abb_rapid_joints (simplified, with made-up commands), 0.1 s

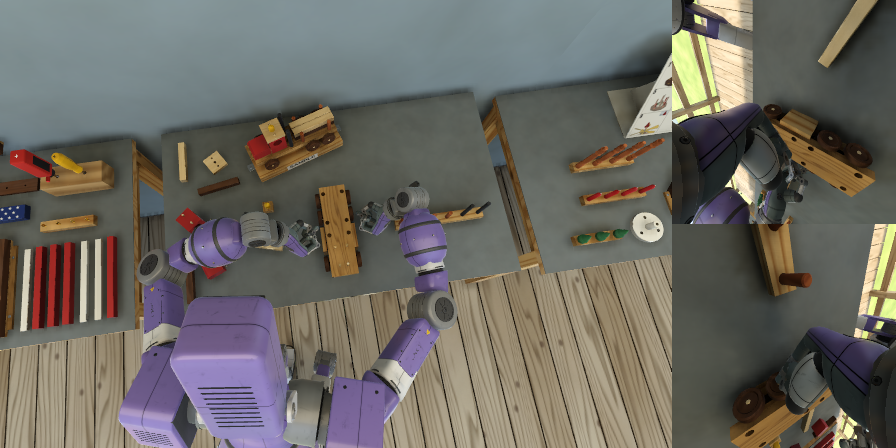R joints 87 35 -56 63 97 -92 154, 580 -145 48, 26 83 -49, -67 -21 -71, 0, tips 21 44 80, 18 46 124, 6 44 74, -10 40 66. L joints 84 32 -57 113 76 -76 -125, 492 -28 136, 67 -57 -48, 69 23 68, 0, tips 21 -44 80, 17 -47 124, 6 -44 75, -10 -40 67. Torso joints 428. Base. Camera 253 -126 1181, 24 4 -97, 15 -99 0
T_ROB_R: MoveAbsJ [87.4,35.1,-56.1,63.3,96.6,-92.2,153.8], v10, fine, tool0;
T_ROB_R: g_MoveTo 0.0;
T_ROB_R: Set_thumb [20.8,44.0,80.4];
T_ROB_R: Set_index [17.7,45.7,123.7];
T_ROB_R: Set_middle [5.8,43.5,74.4];
T_ROB_R: Set_ring [-10.1,40.1,65.7];
T_ROB_L: MoveAbsJ [84.0,32.3,-56.7,113.4,75.8,-75.6,-124.8], v10, fine, tool0;
T_ROB_L: g_MoveTo 0.0;
T_ROB_L: Set_thumb [21.0,-44.1,80.2];
T_ROB_L: Set_index [17.3,-47.3,124.4];
T_ROB_L: Set_middle [6.2,-43.7,74.6];
T_ROB_L: Set_ring [-10.0,-40.2,66.5];
Set_torso [427.7];
Set_base [0.0,0.0,0.0];

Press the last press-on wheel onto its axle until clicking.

T_ROB_R: MoveAbsJ [87.4,35.1,-56.1,63.4,96.6,-92.2,153.8], v10, fine, tool0;
T_ROB_R: Set_thumb [21.4,44.4,80.9];
T_ROB_R: Set_index [17.1,47.3,124.6];
T_ROB_R: Set_middle [5.8,43.5,74.3];
T_ROB_L: MoveAbsJ [93.2,34.4,-66.0,118.3,82.9,-69.3,-115.9], v400, fine, tool0;
T_ROB_L: Set_thumb [21.2,-43.8,79.8];
T_ROB_L: Set_index [17.0,-48.7,124.9];
T_ROB_L: Set_middle [6.2,-43.7,74.5];
T_ROB_L: Set_ring [-10.0,-40.2,66.6];
